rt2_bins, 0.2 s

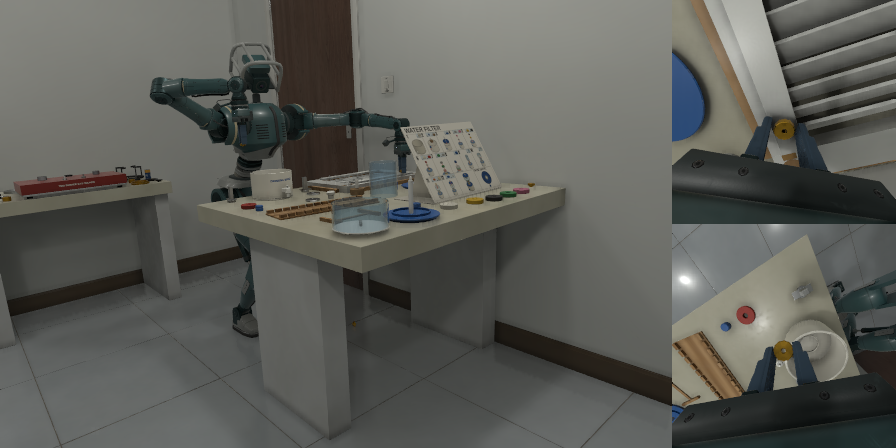R 329 -330 983, 0 0 -100, -91 42 0, 24. L 581 386 793, 0 0 -100, -78 63 0, 33. Base. Camera 1826 -1471 1055, -66 72 -22, 75 66 -6

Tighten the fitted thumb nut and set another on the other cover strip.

0 128 128 128 128 128 128 255 128 128 128 128 128 211 178 128 128 128
